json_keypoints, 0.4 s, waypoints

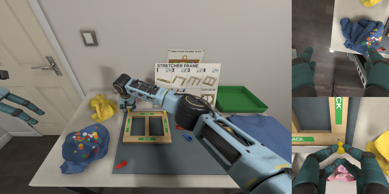R 601 28 869, 24 -3 -97, 13 99 0, 5, tips 18 -10 130, 19 11 131, -19 7 130, -19 -4 131. L 399 373 1082, 0 0 -100, 0 -100 0, 112, tips 19 66 131, 19 -66 131, -19 -66 131, -19 66 131. Base. Camera 137 -10 1357, 74 -11 -66, -14 -99 0
{"right": {"points": [572.1, 31.9, 985.1, 599.1, 16.0, 868.5, 602.3, 40.9, 868.6], "thumb": [18.5, -10.3, 130.5], "index": [18.6, 10.9, 130.9], "middle": [-18.6, 7.4, 130.5], "ring": [-18.6, -3.9, 130.6]}, "left": {"points": [399.5, 373.0, 1202.1, 399.3, 307.0, 1082.2, 399.2, 438.7, 1082.1], "thumb": [18.6, 66.1, 131.0], "index": [18.6, -66.1, 131.0], "middle": [-18.6, -66.1, 131.0], "ring": [-18.6, 66.1, 131.0]}, "base": [0.0, 0.0, 0.000]}

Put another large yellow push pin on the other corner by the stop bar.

{"right": {"points": [571.6, 29.5, 982.0, 599.0, 16.3, 865.5, 601.5, 36.1, 865.5], "thumb": [18.5, -3.4, 127.8], "index": [18.6, -0.9, 126.1], "middle": [-18.6, -4.1, 125.2], "ring": [-18.6, 8.3, 124.7]}, "left": {"points": [399.6, 372.6, 1202.1, 399.3, 306.8, 1082.1, 399.3, 438.5, 1082.1]}}
